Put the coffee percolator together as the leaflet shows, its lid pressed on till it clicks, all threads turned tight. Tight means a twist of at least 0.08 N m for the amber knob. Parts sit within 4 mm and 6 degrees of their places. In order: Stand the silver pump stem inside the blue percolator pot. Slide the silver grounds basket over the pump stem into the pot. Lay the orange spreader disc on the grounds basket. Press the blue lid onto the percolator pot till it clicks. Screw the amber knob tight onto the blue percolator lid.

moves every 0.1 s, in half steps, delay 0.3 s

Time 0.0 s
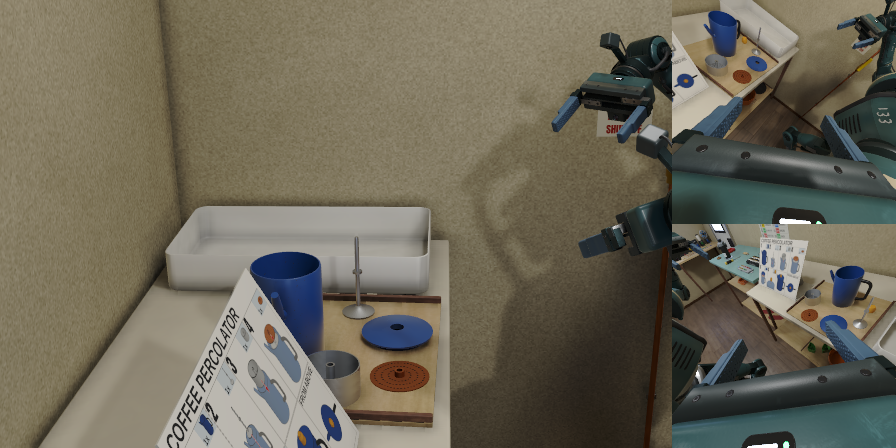C521 R598604622437544436429501570110e687630669 L579600499482549585594483530110e608637418

hold
B504499505
B515497517
B530496533
B544494548
B553493558
B557493563
B556493562
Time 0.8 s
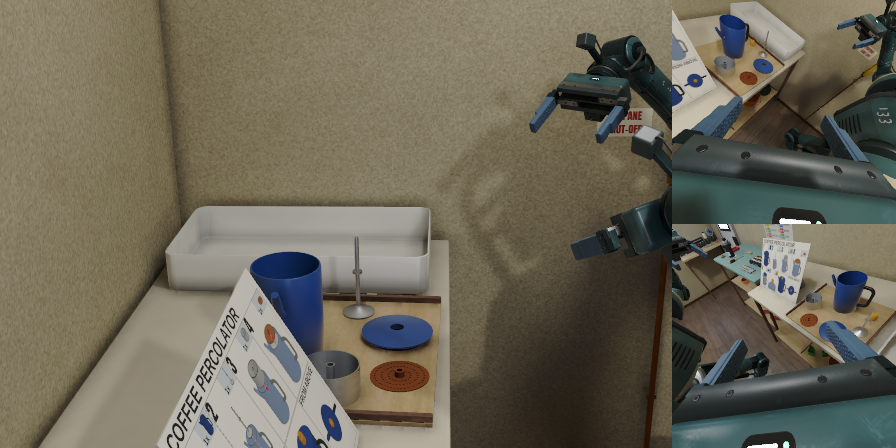C521 R580604621443544430423501564110e665630676 L573600497474549583590483539110e608637419

B553494558
B544495549
B531496535
B516497520
hold
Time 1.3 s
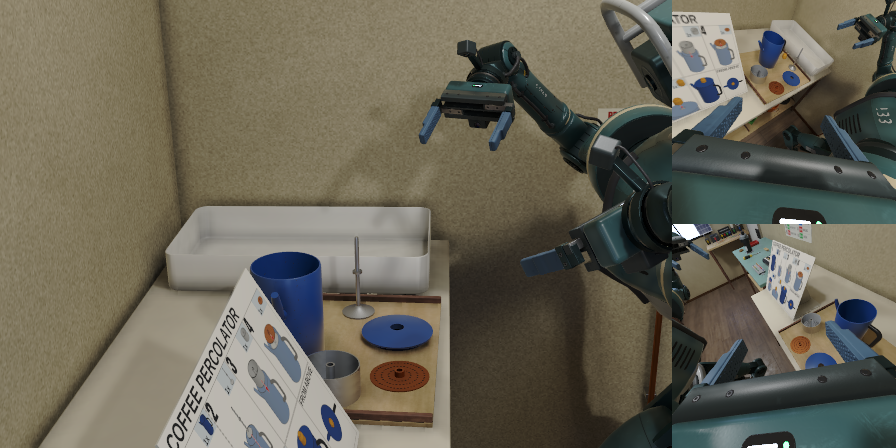C521 R536605612460544419411502545110e607630685 L556600490456550575580482558110e609637421

hold
hold
hold
hold
hold
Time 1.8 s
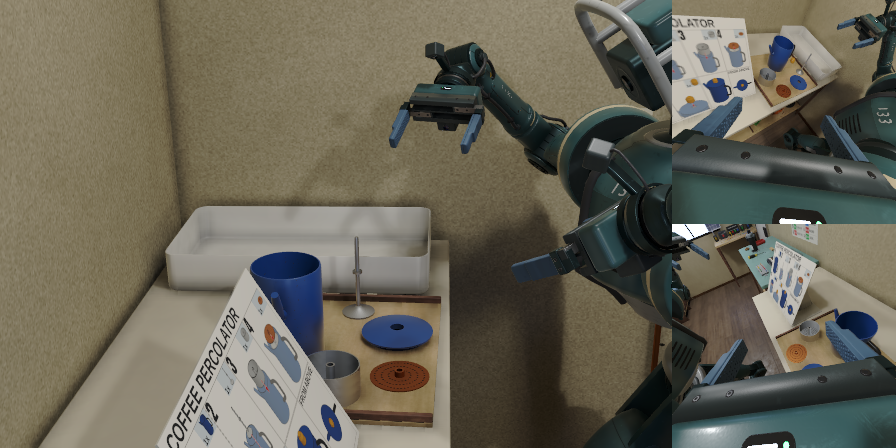C521 R531604610463544418409501542110e599630685 L555600488454549574578483560110e610637421

R485520510504510489495
R473542520507518479489
R469550523508522474500
R469550523510524474494
R469546523511524476500
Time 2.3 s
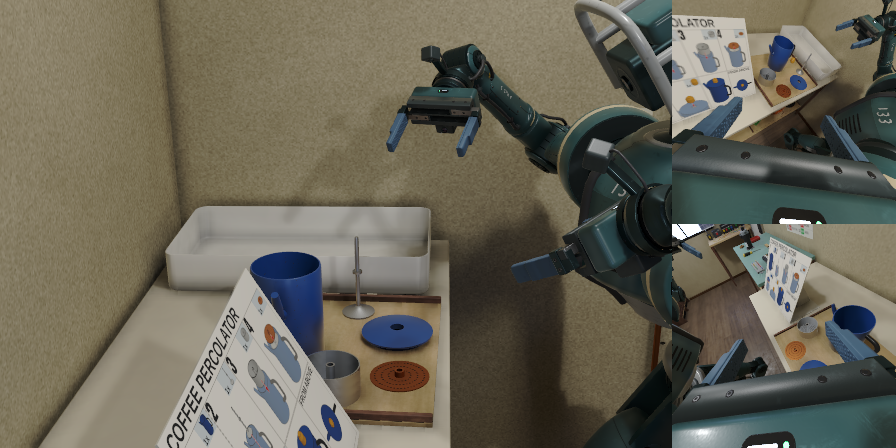C521 R528609612461549422412507548100e599629685 L555600488454549574578483560110e610637421

R469546523511524478495
R471544523511524478500
R473544520509526478495
R475542520509528480500
R475540522511526480495
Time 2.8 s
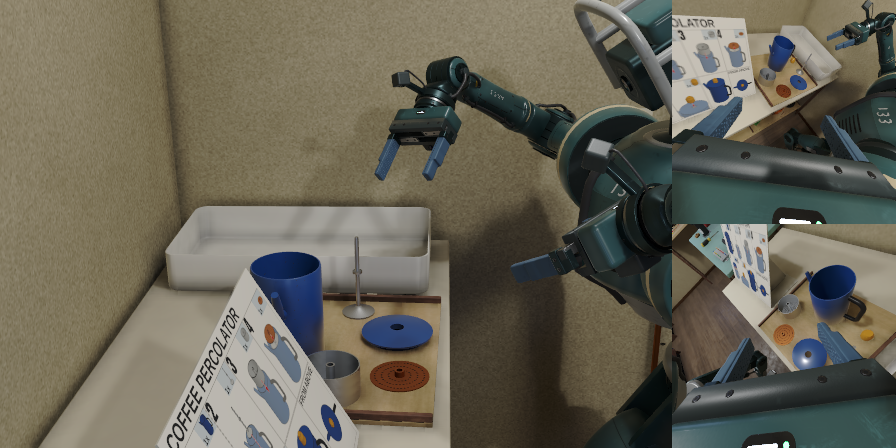C521 R520622618458565436429520567089e600621686 L555600488454549574578483560110e609637421

R475538522511526480500
R475536522511528482495
R477534522512530484500
R477530522512530486495
R479528521512530486500
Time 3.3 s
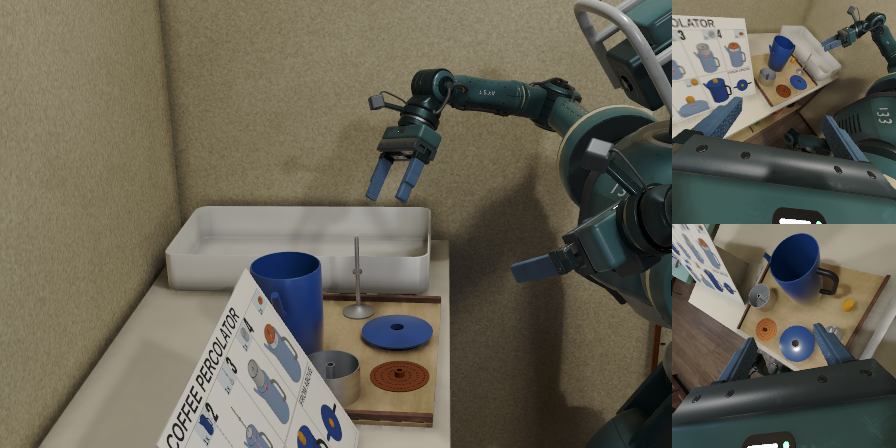C521 R513633624458578454453524585074e599606687 L555600488454549574578483561110e609637421

R479526521512530488495
R479524521513530490500
R481522523513532492496
R481516523513532492500e472456478
R481514523513532494500e472458476
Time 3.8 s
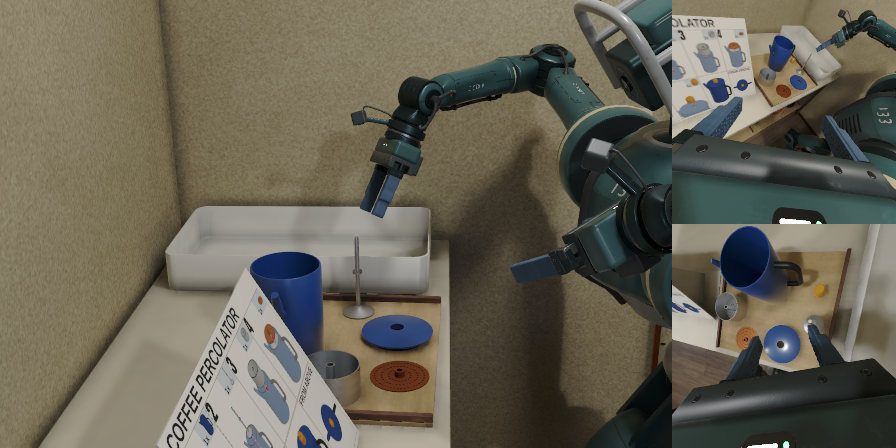C521 R507640629458588476482518597064e594588682 L555600488454549574578483561110e610637421

R483512521514532496500e473454472
R485508521514532498500e473454468
R485504522514532500500e473456468
R485502521512530500500e473462468
R490500512508518501500e483476478
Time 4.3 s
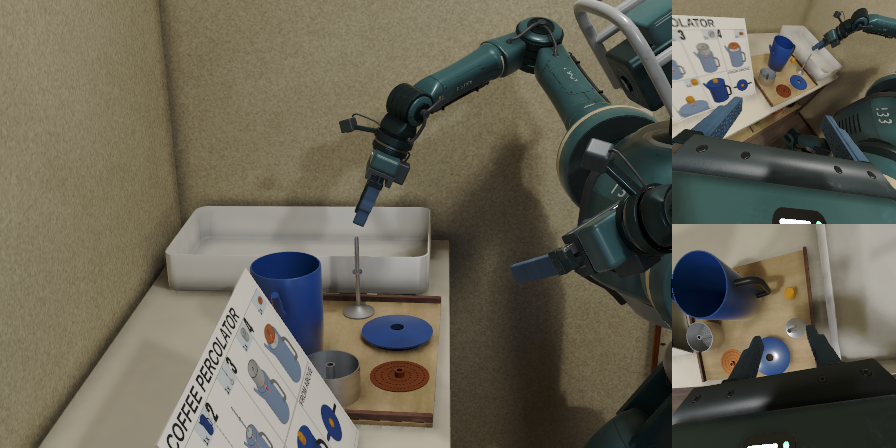C521 R502644635459591500512506599060e586575675 L555600488454549574578483561110e609637421

hold
hold
hold
R500500500
hold
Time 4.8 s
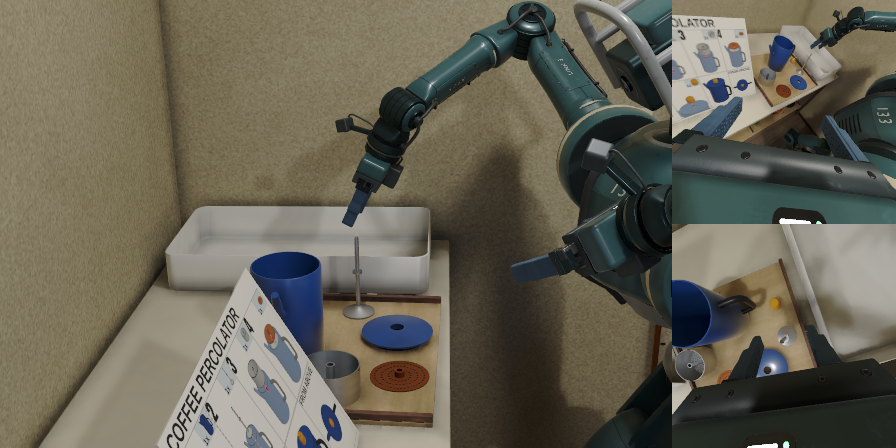C521 R500644638459591511526500597060e582570670 L555600488454549574578483560110e610637421

R502500502
hold
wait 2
R499516494500500500485
R498532490500500500470
R500536488
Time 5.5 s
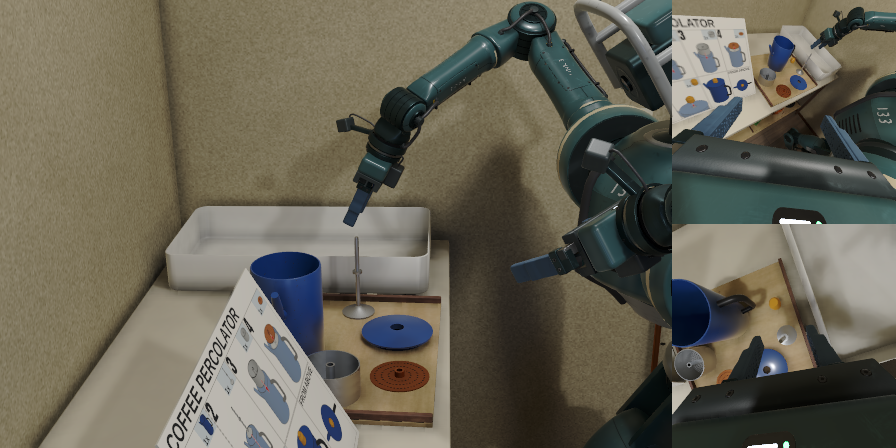C521 R500644638459591511526500597060e583570671 L555600488454549574578483560110e610637421

R500536488498500500481
R501538492
R499540496500500500497
R500540500
R500536500
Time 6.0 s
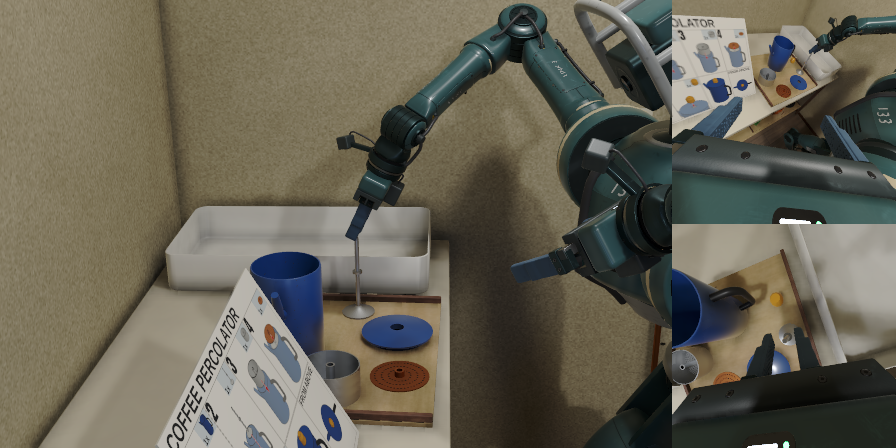C521 R500654635459591511526500597028e578571669 L555600488454549574578483560110e610637421

R502522500
hold
R500500500
R500500500500500500480
hold
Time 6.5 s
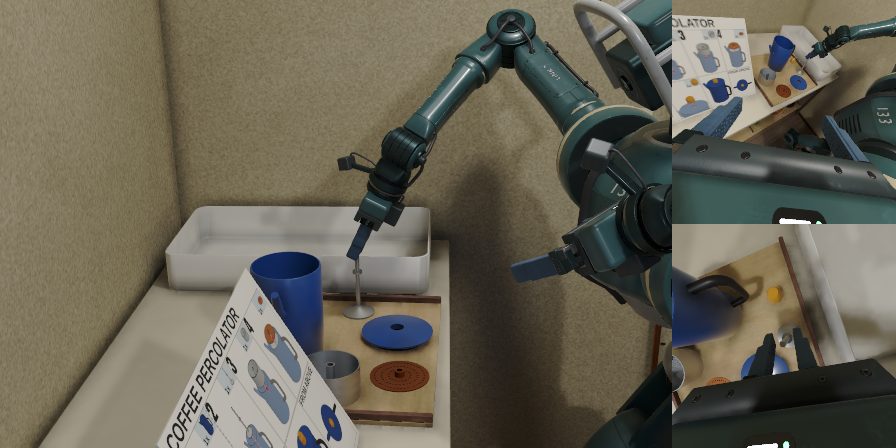C521 R500661635459591511526500597026e574573669 L555600488454549574578483560110e609637421

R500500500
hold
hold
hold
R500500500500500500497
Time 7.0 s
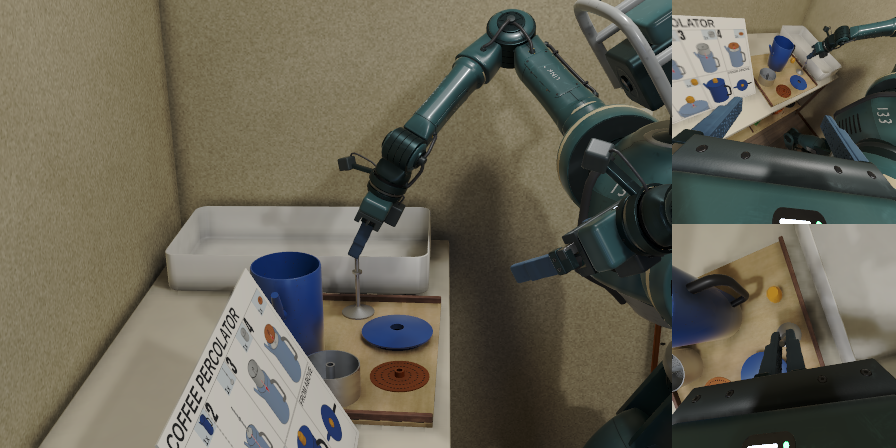C521 R500661635459591511526500597007e574573669 L555600488454549574578483560110e610637421

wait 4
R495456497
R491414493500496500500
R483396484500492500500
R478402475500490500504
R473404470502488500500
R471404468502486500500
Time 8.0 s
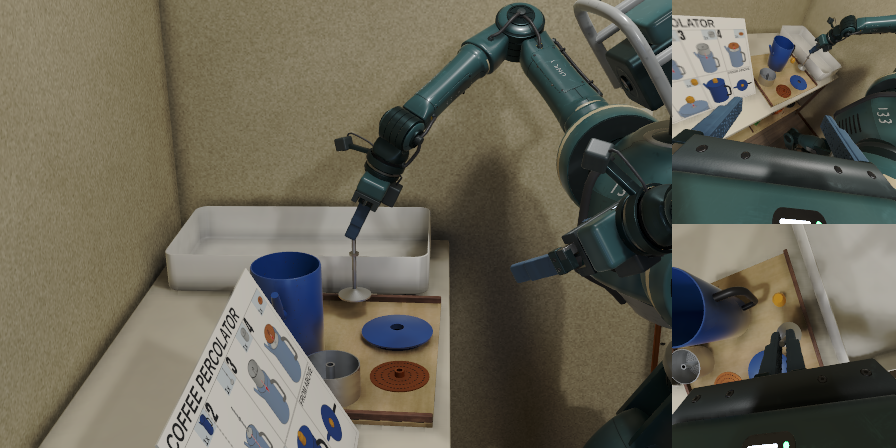C521 R498646633459591509523500597008e579569668 L555600488454549574578483560110e610637421

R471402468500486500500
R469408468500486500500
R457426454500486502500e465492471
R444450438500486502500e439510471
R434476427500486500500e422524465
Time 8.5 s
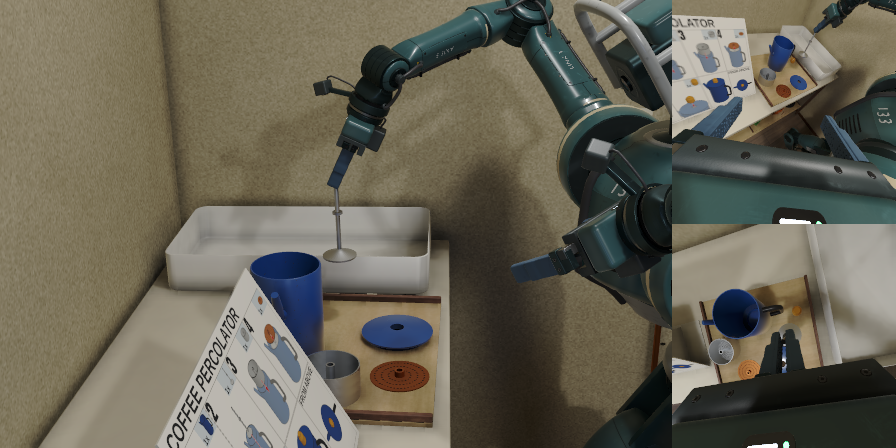C521 R490620625459591504510500599007e577561661 L555600488454549574578483560110e610637421

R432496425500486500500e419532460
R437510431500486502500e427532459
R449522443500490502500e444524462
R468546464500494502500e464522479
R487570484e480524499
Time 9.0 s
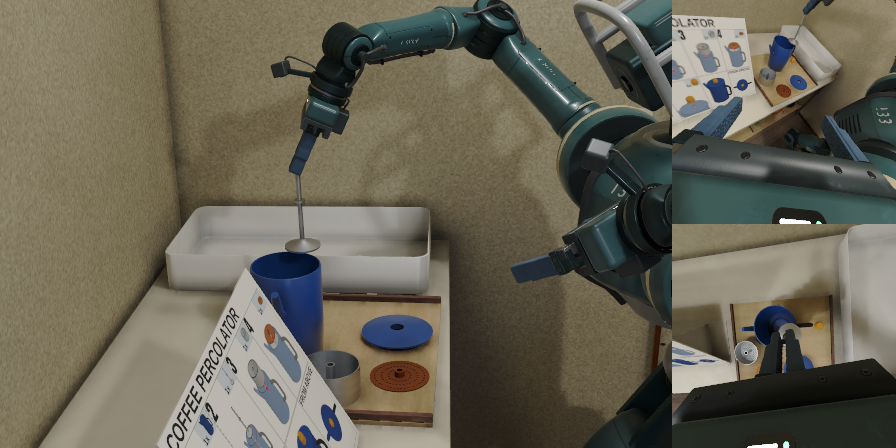C521 R474614606459591499497500600007e558567651 L555600488454549574578483561110e609637421

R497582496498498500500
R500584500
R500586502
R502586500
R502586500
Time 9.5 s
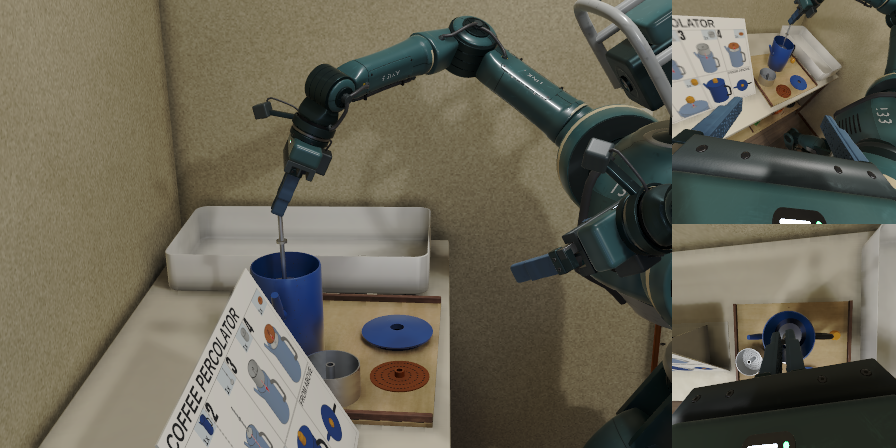C521 R469632601458591497494500600007e551574649 L555600488454549574578483560110e609637421

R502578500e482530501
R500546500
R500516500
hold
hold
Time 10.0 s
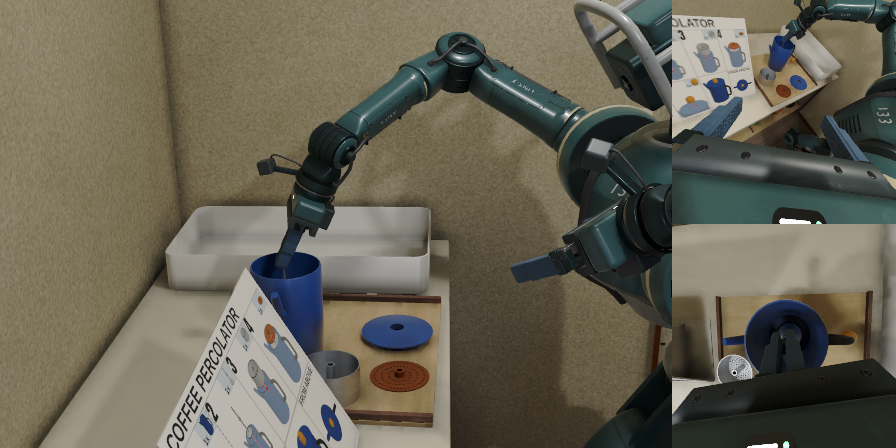C521 R469653601458591498494500600007e547580649 L555600488454549574578482560110e610637421

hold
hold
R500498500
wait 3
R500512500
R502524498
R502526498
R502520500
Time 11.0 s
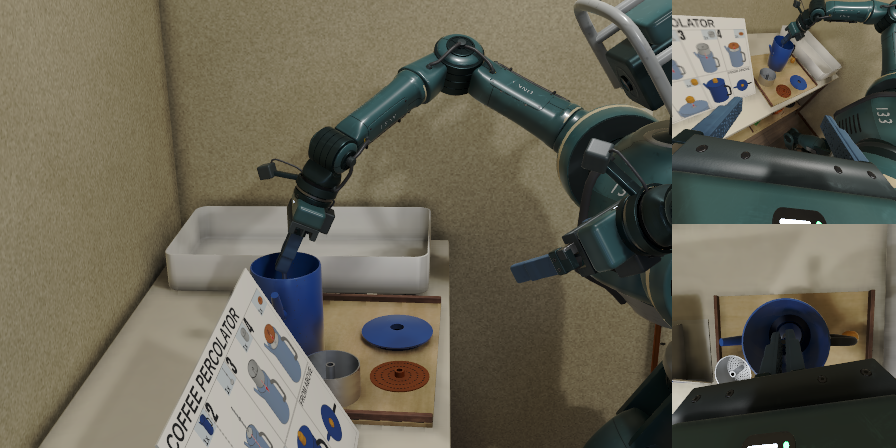C521 R469653601458591498494500600007e547580649 L555600488454549574578483560110e610637421

R500518500
R500520500
R498522500
R500524502499500496519
R500524502
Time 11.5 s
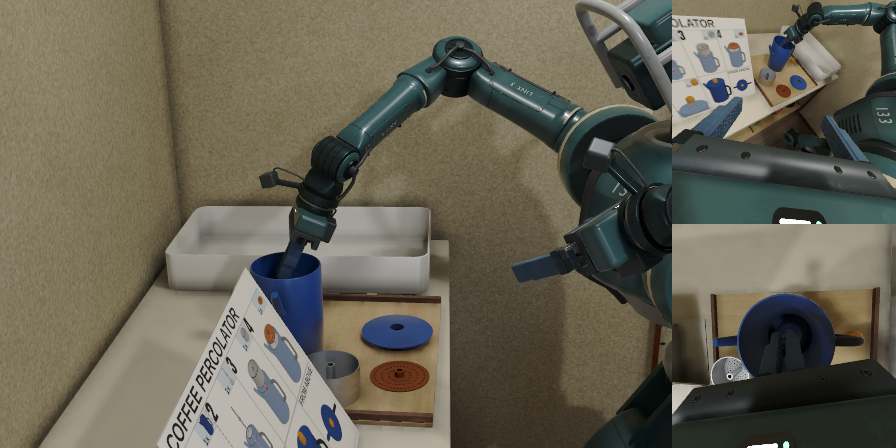C521 R470656601457590498494500600007e547581649 L555600488454549574578483560110e610637421

hold
hold
hold
hold
hold
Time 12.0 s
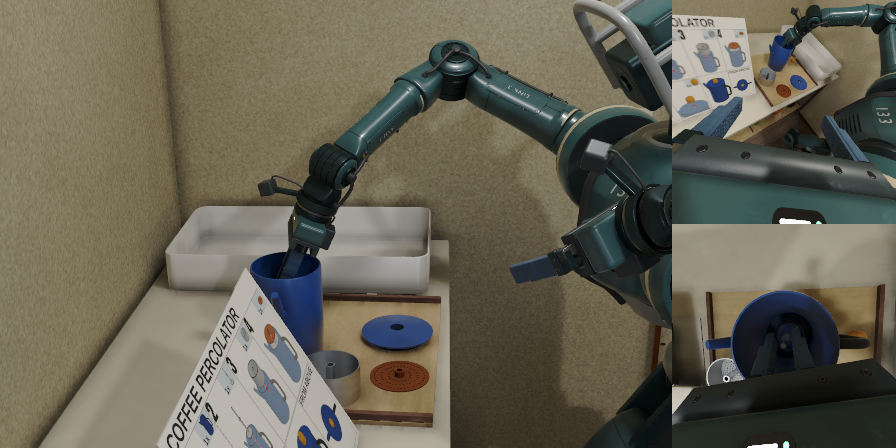C521 R470659601459591498494500600026e546582648 L555600488454549574578482561110e609637421

hold
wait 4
R504464499500500500503
R510428500500500500524
R527416502e531470520
R537428502
